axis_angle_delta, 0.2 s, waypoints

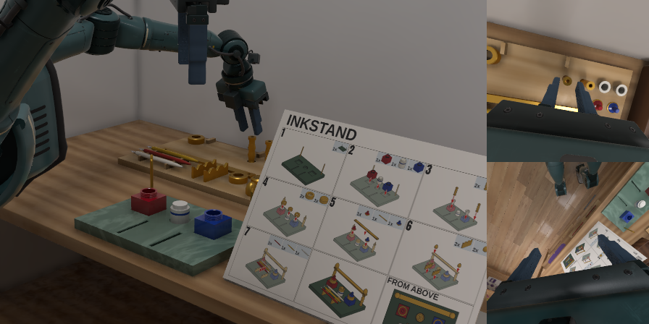R 332 -117 401, 0 0 -100, 0 100 0, 110. L 556 622 100, 28 24 -93, 64 -77 0, 32. Base. Camera 213 -1132 613, 17 93 -32, 98 -17 3

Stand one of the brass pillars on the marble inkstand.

right position: 0.0 0.0 0.0
left position: 0.2 0.1 0.0; rotation: 0.49 -0.38 0.79 0.8
